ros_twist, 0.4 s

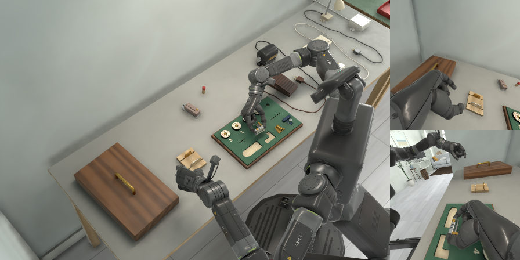R 328 -106 80, -63 37 -68, 51 86 0, 24, tips 15 20 124, 16 73 125, 7 45 63, -10 43 56, -22 41 51. L 479 262 185, 15 -69 -71, -98 -21 0, 24, tips 16 -20 124, 15 -74 125, 6 -43 74, -10 -40 66, -22 -39 60. Base. Camera 191 958 1406, 23 -56 -80, -91 -41 3

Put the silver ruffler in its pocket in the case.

right_twist: {linear: {x: -0.111, y: -0.025, z: -0.037}, angular: {x: 0.00, y: -0.01, z: 0.22}}
right_gripper: {position: 0.009}
right_thumb: {thumb_x: 0.000, thumb_y: 0.000, thumb_z: 0.000}
right_index: {index_x: 0.000, index_y: 0.000, index_z: 0.000}
right_middle: {middle_x: 0.000, middle_y: 0.000, middle_z: 0.000}
right_ring: {ring_x: 0.000, ring_y: 0.000, ring_z: 0.000}
right_little: {little_x: 0.000, little_y: 0.000, little_z: 0.000}
left_twist: {linear: {x: -0.001, y: 0.000, z: 0.000}, angular: {x: 0.00, y: 0.00, z: 0.00}}
left_gripper: {position: 0.024}
left_thumb: {thumb_x: 0.000, thumb_y: 0.000, thumb_z: 0.000}
left_index: {index_x: 0.000, index_y: 0.000, index_z: 0.000}
left_middle: {middle_x: 0.000, middle_y: 0.000, middle_z: 0.000}
left_ring: {ring_x: 0.000, ring_y: 0.000, ring_z: 0.000}
left_little: {little_x: 0.000, little_y: 0.000, little_z: 0.000}
cmd_vel: {linear: {x: 0.000, y: 0.000}, angular: {z: 0.000}}
